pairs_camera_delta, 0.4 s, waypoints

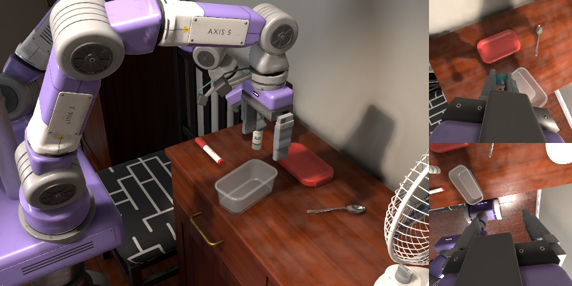R 96 -7 917, 1 82 57, 50 49 -71, 94. L 114 -57 1199, 55 71 45, -7 57 -82, 23. Camera 801, -1 -82 -57

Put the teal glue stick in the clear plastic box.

R: position x=+0 y=+0 z=+0 | L: position x=-52 y=+87 z=-128 rotation rx=-0.5 ry=+15.4 rz=+7.6 grip=-23
